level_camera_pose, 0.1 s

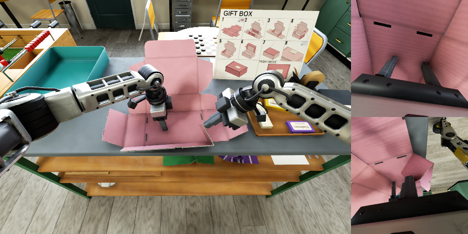R 109 419 303, -56 83 3, 1 4 -100, 0. L -43 491 373, 14 99 1, -5 0 100, 65. Base. Head 0 52. Camera 1347, 0 78 62, 100 0 0
R527605326444583503501504400000 L489623343514599501495500600065 B500500500 E500500

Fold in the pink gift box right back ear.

R534601335445583508495507400000 L489625342514599500496501600065
